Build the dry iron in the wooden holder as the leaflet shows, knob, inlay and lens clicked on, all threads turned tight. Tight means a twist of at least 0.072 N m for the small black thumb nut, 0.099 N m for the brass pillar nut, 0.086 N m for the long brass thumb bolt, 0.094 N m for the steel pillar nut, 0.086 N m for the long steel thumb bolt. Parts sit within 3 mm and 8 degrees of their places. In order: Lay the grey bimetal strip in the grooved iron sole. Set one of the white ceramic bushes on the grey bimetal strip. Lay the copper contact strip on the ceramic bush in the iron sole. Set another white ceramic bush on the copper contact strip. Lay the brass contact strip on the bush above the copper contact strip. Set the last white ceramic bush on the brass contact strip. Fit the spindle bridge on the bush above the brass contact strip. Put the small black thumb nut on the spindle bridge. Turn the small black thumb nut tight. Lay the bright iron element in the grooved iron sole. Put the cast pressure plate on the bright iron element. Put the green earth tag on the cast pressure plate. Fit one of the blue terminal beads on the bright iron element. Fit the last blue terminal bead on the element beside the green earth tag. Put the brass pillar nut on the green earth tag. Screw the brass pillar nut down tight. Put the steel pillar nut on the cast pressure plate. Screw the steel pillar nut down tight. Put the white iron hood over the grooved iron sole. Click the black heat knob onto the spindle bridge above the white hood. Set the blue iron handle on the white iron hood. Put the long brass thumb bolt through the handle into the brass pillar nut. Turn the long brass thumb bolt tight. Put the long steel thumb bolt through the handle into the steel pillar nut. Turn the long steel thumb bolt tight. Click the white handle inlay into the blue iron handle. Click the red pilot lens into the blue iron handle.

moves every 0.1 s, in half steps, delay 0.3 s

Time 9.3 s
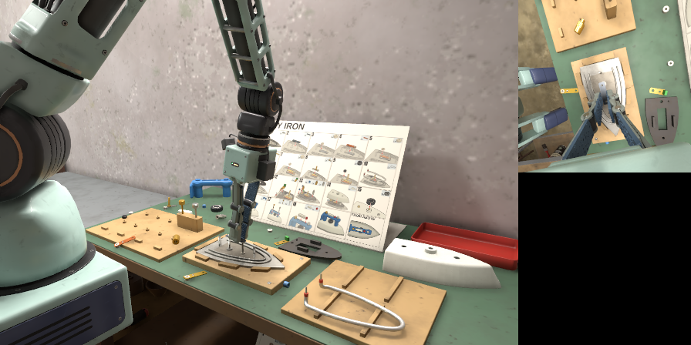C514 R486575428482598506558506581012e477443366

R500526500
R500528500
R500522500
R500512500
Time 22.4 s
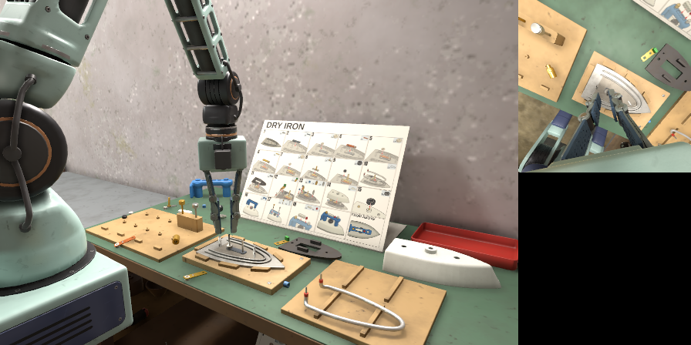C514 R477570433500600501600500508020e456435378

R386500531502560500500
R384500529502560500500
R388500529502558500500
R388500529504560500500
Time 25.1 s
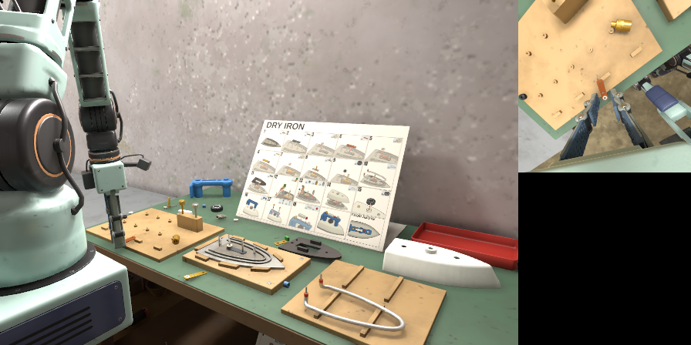C514 R414585447501600505549504413027e426440400

R498506502
hold
hold
hold
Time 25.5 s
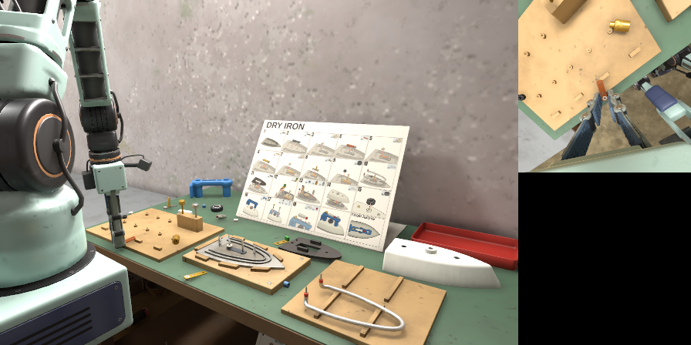C514 R414585447501600505549504413012e426440400

R500504502502500500497
R500504502502500500497
R500504502500500502497
R500504500500500502497
hold
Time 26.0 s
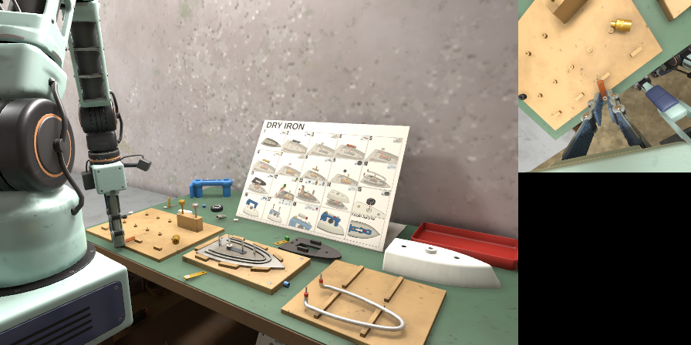C514 R414585447501600506549504413012e426440400

hold
hold
R504482498500496500500e514492485
R515462496498488498500
R542464489498468496500
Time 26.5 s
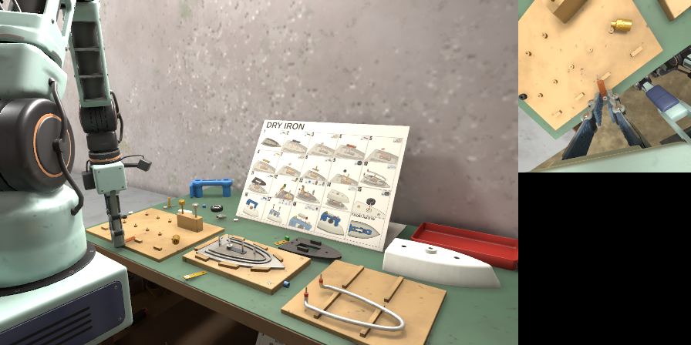C514 R413585447501600506548505413012e426440400

R567478481497448494500
R587486476493432491500
R602484471491420489500
R606482470489418489500
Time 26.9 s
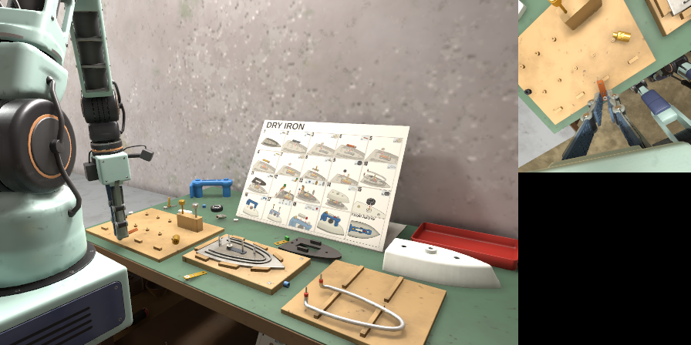C514 R418579446502600505559503419012e430437395

R606482470489416489500
R606482470487416488500
R608482468487416490500
R606482470485416490500
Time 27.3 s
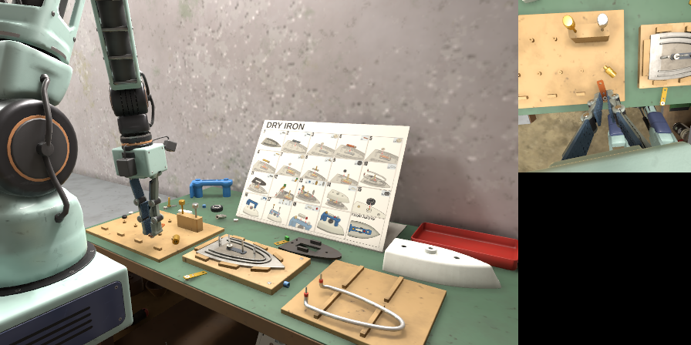C514 R439575440507600502593494464012e440434388

R606482470483416490500
R602482471483420492500
R596486473483424492500
R573498480487442494500
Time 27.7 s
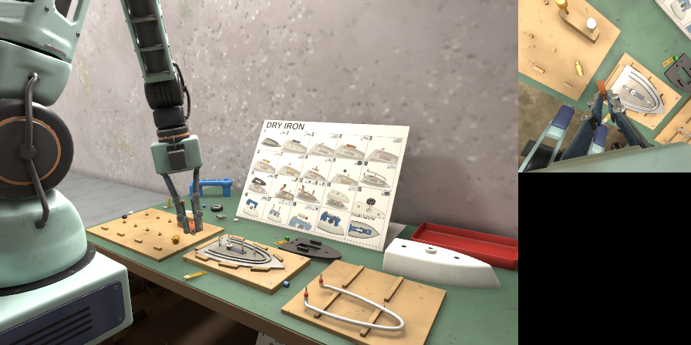C514 R463571434513599500595487528012e447433380

R546512487491462495500
R523518495494480497500
R506514499
R500508500500500498500
